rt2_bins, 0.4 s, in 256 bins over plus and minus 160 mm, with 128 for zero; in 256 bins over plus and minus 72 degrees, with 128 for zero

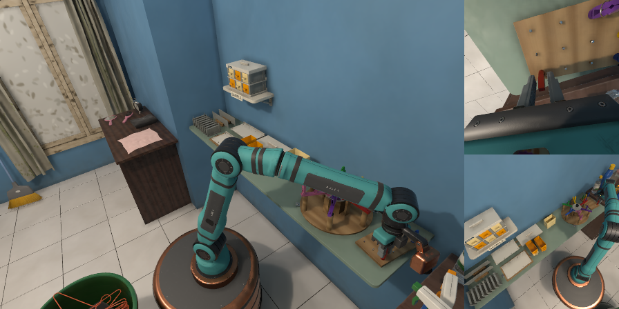R 778 -158 900, 0 0 -100, 82 58 0, 22. Base. Camera 455 -783 1718, -22 81 -55, 98 19 -11

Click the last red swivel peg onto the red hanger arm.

0 128 128 128 128 128 128 255 128 128 128
